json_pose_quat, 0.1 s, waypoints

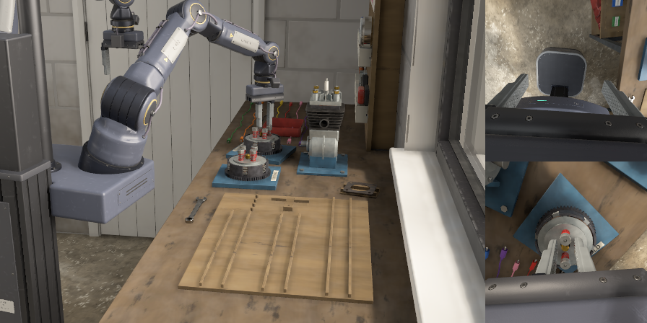R 595 -386 115, 0 0 -100, -69 72 0, 25. L 377 -20 291, 0 0 -100, 0 -100 0, 110. Base. Camera -1390 -1011 668, 90 31 -31, 33 -94 0
{"right": {"position": [0.595, -0.386, 0.115], "rotation": [0.001, 0.374, -0.927, 0.000], "gripper": 0.025}, "left": {"position": [0.377, -0.020, 0.291], "rotation": [0.001, -1.000, 0.000, 0.001], "gripper": 0.110}, "base": [0.000, 0.000, 0.000]}

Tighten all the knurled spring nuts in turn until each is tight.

{"right": {"position": [0.594, -0.389, 0.104], "rotation": [0.002, 0.412, -0.911, 0.000]}, "left": {"rotation": [0.000, -1.000, 0.000, 0.000]}}
